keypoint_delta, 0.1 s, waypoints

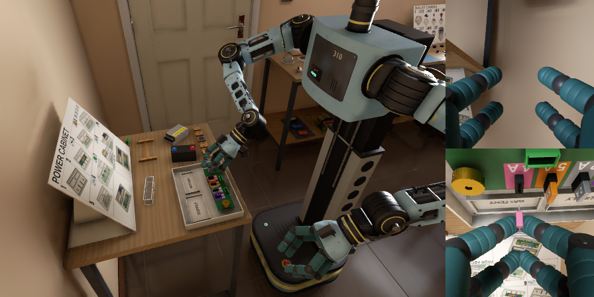R -36 652 688, -68 67 -29, 34 -6 -94, 0, tips 19 -7 130, 19 7 130, -19 4 130, -19 -5 130. L 167 582 312, -76 64 -11, 14 0 -99, 30, tips 19 23 131, 19 -23 131, -19 -24 131, -19 23 131. Base. Camera 733, 1 64 77, 100 -2 0

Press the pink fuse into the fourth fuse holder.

R500511498t500527482i500460467m500463468r500537468 L501500501499500504500500495t500500500i500500500m500500500r500500500 B500500500
